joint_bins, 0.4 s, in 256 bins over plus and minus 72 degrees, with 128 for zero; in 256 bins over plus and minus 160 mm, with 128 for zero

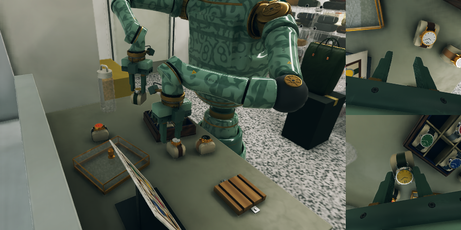R joints 109 19 -114 106 -108 80 23, 429 -54 159, 0 0 -100, -62 78 0, 36. L joints 61 49 -64 109 105 -116 2, 453 239 113, 1 -1 -100, -100 0 -1, 41. Torso joints 313. Base. Camera 782 761 539, -47 -73 -49, -85 52 3

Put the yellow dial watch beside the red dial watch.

123 125 134 147 116 134 195 78 128 128 128 128 128 128 128 94 128 128 128 128
